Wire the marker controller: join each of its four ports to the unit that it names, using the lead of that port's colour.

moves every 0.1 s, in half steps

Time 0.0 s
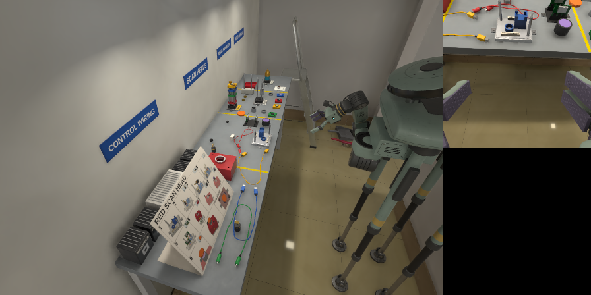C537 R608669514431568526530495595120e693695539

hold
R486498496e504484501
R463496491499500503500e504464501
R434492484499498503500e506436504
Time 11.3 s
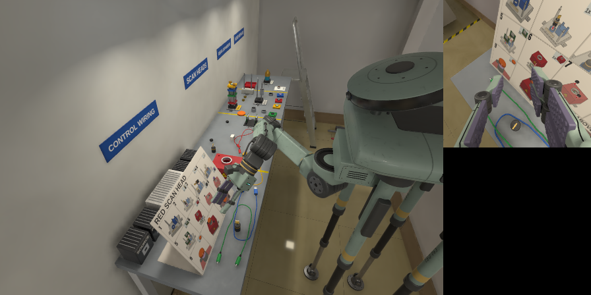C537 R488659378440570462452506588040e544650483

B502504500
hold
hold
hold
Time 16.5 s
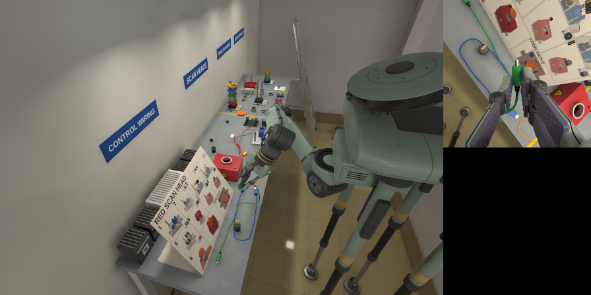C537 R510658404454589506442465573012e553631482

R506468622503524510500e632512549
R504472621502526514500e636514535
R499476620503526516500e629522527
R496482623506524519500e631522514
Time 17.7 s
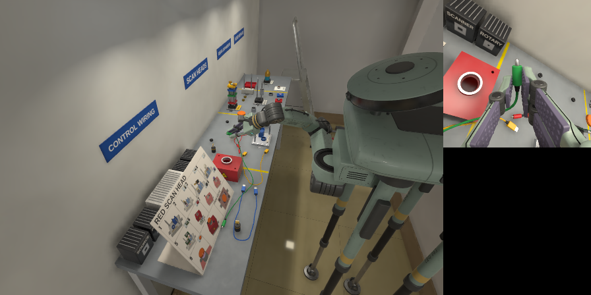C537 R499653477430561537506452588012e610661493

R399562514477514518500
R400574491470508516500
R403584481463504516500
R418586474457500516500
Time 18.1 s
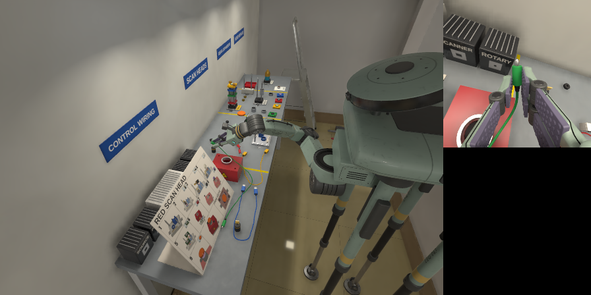C537 R479669476425560528515475596012e596675494

R431584468454498515500
R451566472462496512500
R468548479473496509500
R484524489487498504500
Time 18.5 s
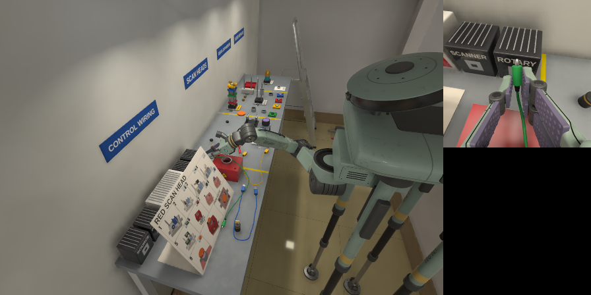C537 R470681472420559511514500599012e592692490

R494508494
hold
hold
R496508499496502487500
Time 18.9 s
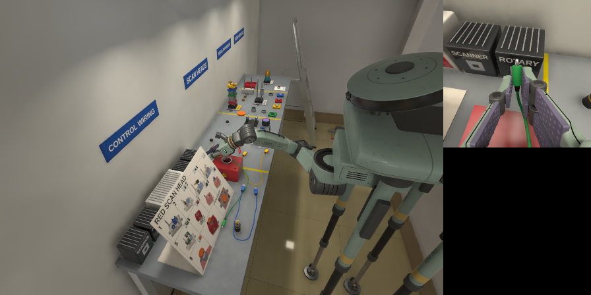C537 R469682472420559511514501599012e591693490

R494514500493504473500
R491518499491508459500
R489524499491510446500
R489526499489512440500
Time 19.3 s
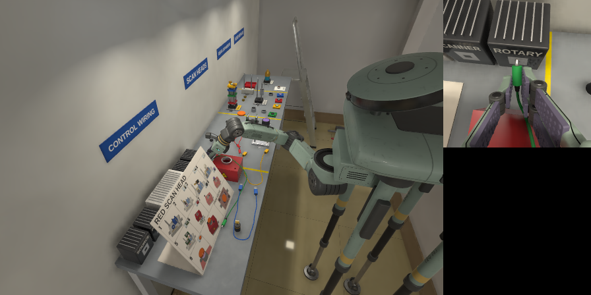C537 R467686472445583510521502598012e579679493

R489526497488514439500
R491524497488512443500e406420484
R491520497488512449500
R491512499491508461500e445428480
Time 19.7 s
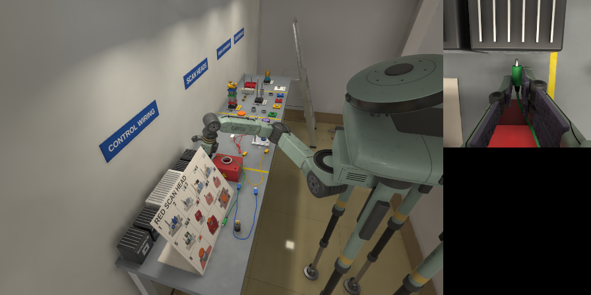C537 R465691471479598505529501596012e559664490

R489508499494506475500e468432485
R491504505e482458491
R487504504499500498500
R483500506501500502500
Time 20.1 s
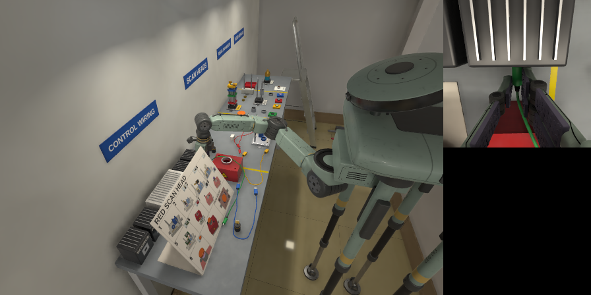C537 R463692471492600503532500595012e554654488

R481500506501500504500
R475504508502500506500
R471504507502500508500
R477504506
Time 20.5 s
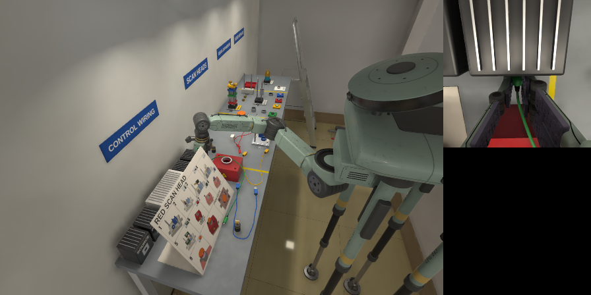C537 R461692472491600503532500595012e552655487

hold
hold
R479504507
R490502503501500504500
R500502500500500500500
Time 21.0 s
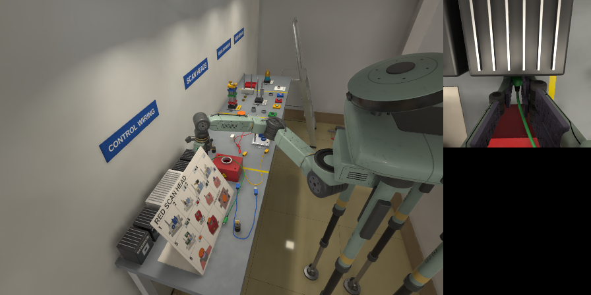C537 R461692472491600503532500595012e551655487

R503502497
hold
hold
hold
R501502497498498501513
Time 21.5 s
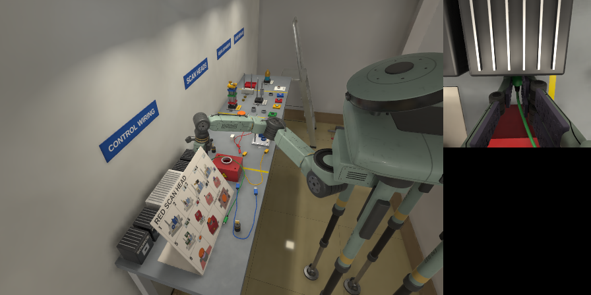C537 R461692472491600504532500595012e552655487

hold
hold
hold
hold
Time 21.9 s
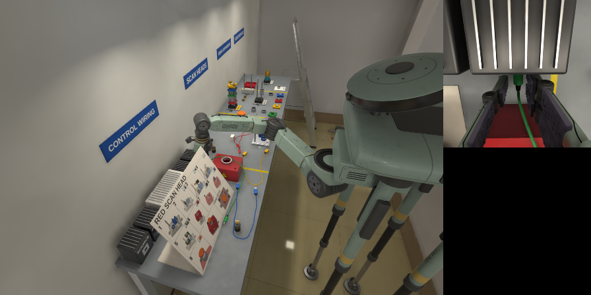C537 R461692472491600503531500595025e552655487

hold
hold
hold
R510478499500502500500e504480501
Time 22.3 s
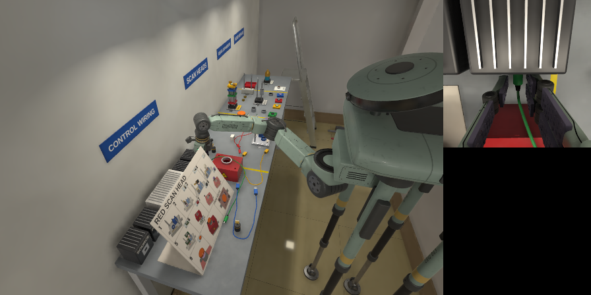C537 R461692472491600503532500595025e552655487

R520452496499504498514e515460501
R530422490495512497500e523434499
R535406484488524496500e525420494
R538392481483538493500e518428490
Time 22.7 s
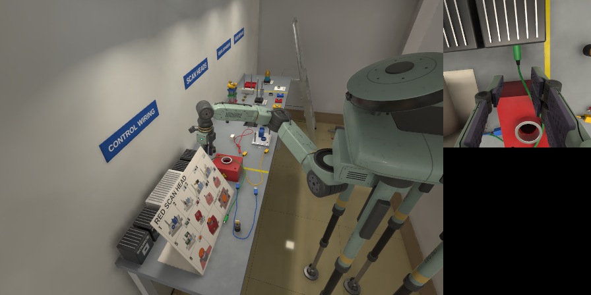C537 R468674469493600498544505590039e556643487

R534386476478546490500e506442485
R526386470475554487500e489446478
R517390463475558483500e480446471
R511396456477558480500e474446466
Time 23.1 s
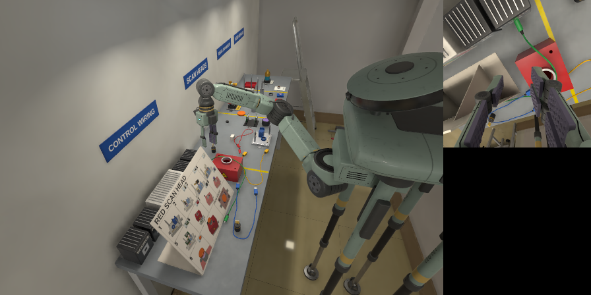C537 R473650462499598482576512564039e556630483

R505402452476558478500e467448463
R494412443477560476500e465450457
R481428430479558473500e463452451
R467448412481556473500e454464450
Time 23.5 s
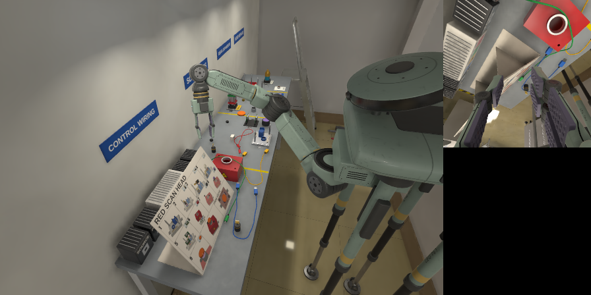C537 R471633449505594465597504524039e549619473

R454468399481554475500
R444488394484550476500
R440502393486544477500e433524461
R438508394487542479500
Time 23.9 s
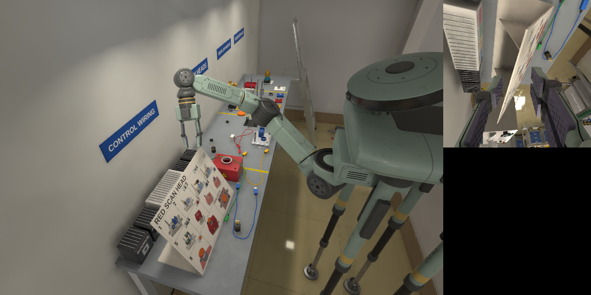C537 R459630426507588453599487490039e536619464

R438510394487540479500
R447510402488536477500e442524452
R456514411490530476500
R476522432491518478500
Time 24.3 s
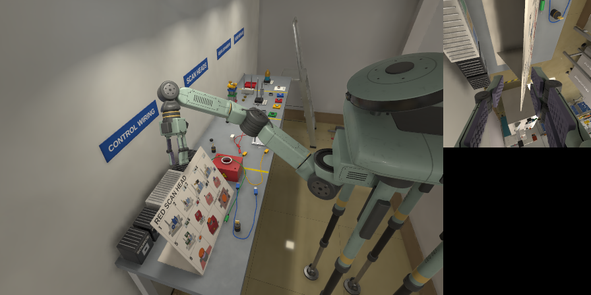C537 R449632408509583445591470470039e523624453

R495524458492504482500
R503516484494500489500
R503506495
R501500502500500500500
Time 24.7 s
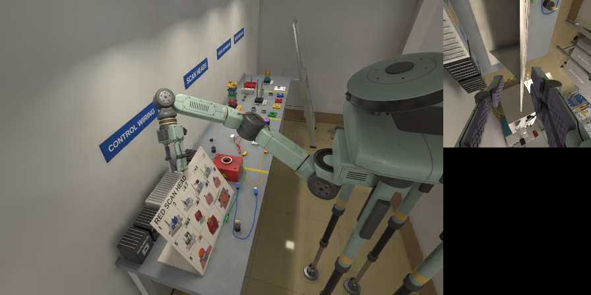C537 R449636402515580441587461469039e519627451

R501500502
R499502498500500500485
R504508492498498494500
R508516487497496490500
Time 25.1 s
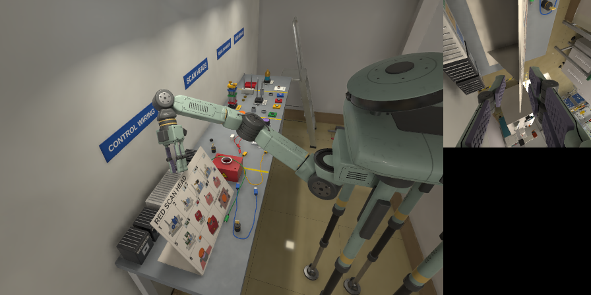C537 R449636402517579441586459470033e519628451

R509524482496496487500
R510526480495496485486
R511530475
R512534473499498496500e504516518
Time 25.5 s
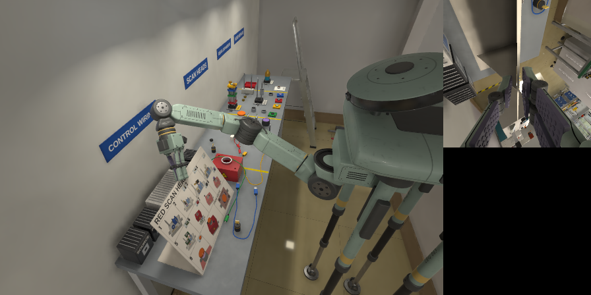C537 R452643396525576440583451473012e517632451

R511530477e508510518
R509524482
R504514488
hold
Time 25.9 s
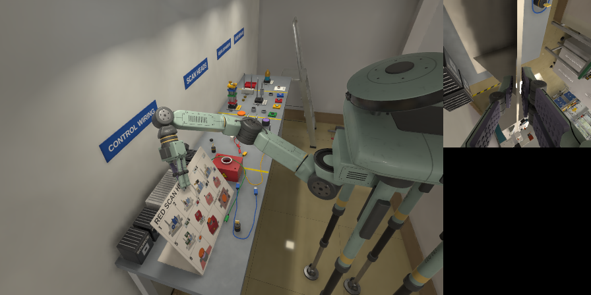C537 R453647393526575440583450474012e518634454

hold
R500498500500500500488
hold
R500500500
hold
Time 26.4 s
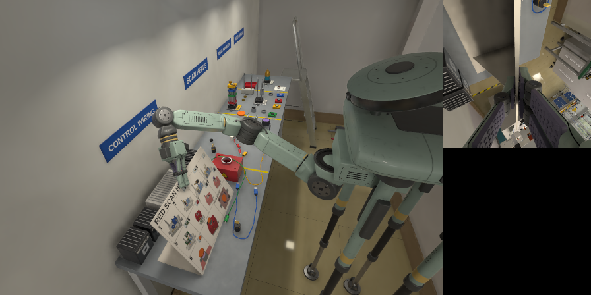C537 R453647393526575440583450474002e518634454

hold
hold
R500482500
R501462497
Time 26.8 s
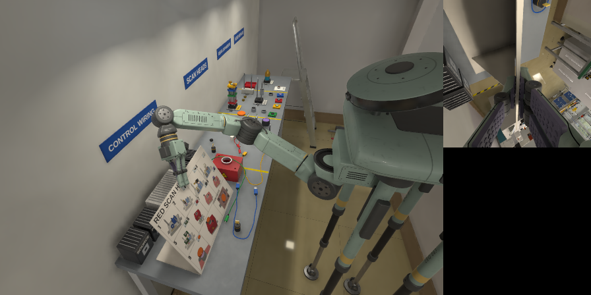C537 R453645393526576440583451474002e518634453

R506440481500504500500
R515430463499506498500
R520424445497510499500
R526424432498514501500e499484485
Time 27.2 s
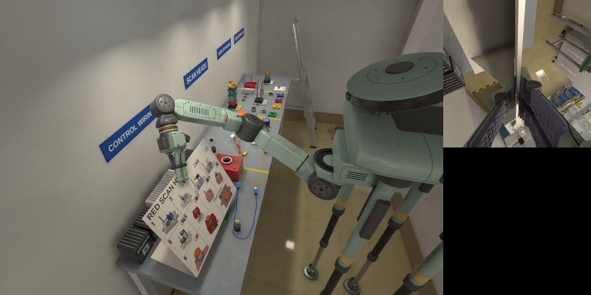C537 R456631384522575438581451468002e518628449

R535438421500522500500e499496498
R539452414499530498500e505506509
R542474417497534497500e511506520
R546488422497534499500e509512520
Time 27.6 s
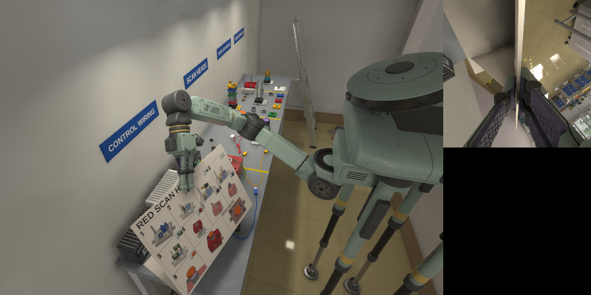C537 R465622366506575434572451450002e519627451

R548496421499536498500e502514514
R550498421499538498500e502504506
R550500421499536498500e506486498
R550504421499536498500e501484489
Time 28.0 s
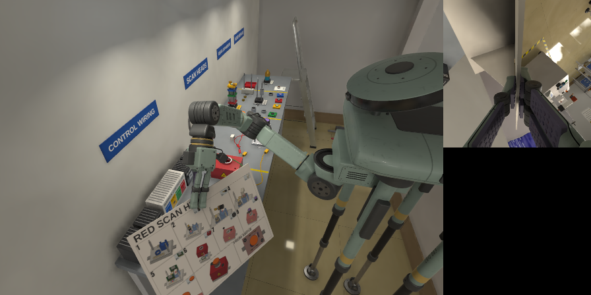C537 R474622351489575435557451434002e521627453

R547530430499532496500e497494490
R542560442499528496500e487518494
R532580462501518497500e484534501
R519578481501508497500e489536510
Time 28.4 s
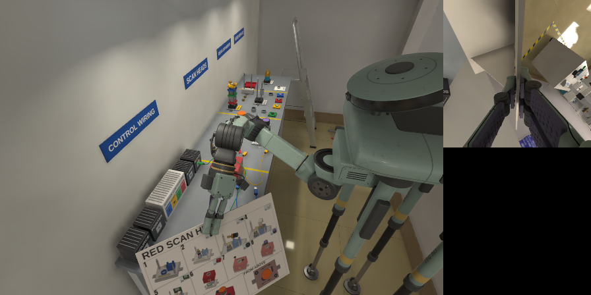C537 R483635337475575439541451423002e520629453

R511570494e497530516
R504554501e501524515
R501536502e499518511
R500522500e498514507
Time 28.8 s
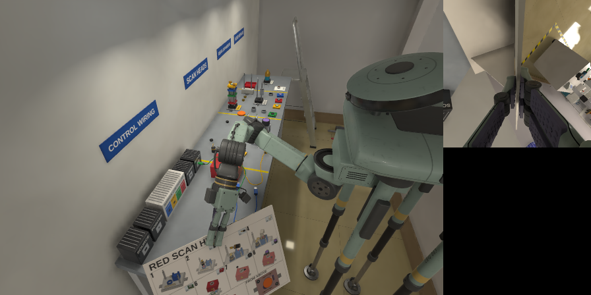C537 R484646337475575439541451423002e519634455

R500510500e499508504
Re501504502
hold
hold
